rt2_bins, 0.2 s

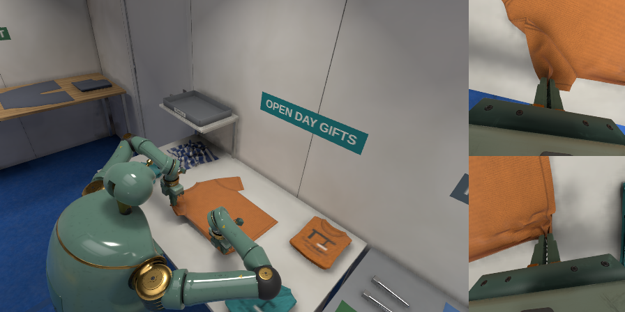R 457 -153 38, 14 0 -99, 3 -100 0, 4. L 408 164 92, 0 0 -100, 14 -99 0, 4. Base. Camera -9 -687 997, 56 61 -56, 76 -65 5

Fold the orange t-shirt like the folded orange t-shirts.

0 134 128 133 129 139 130 242 140 129 137 127 134 125 249 128 128 128
